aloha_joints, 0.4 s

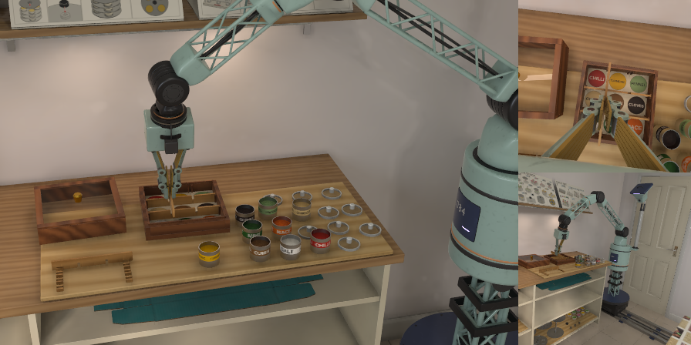R joints 4 53 76 -16 51 98, 966 -135 99, 0 -21 -98, -100 4 0, 4. Torso joints 158. Camera 1190 1565 1066, -24 -85 -47, -97 26 2
[0.067, 0.926, 1.326, -0.276, 0.899, 1.716, 0.02, 0.158]

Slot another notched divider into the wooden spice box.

[0.066, 0.930, 1.328, -0.277, 0.893, 1.718, 0.00, 0.158]
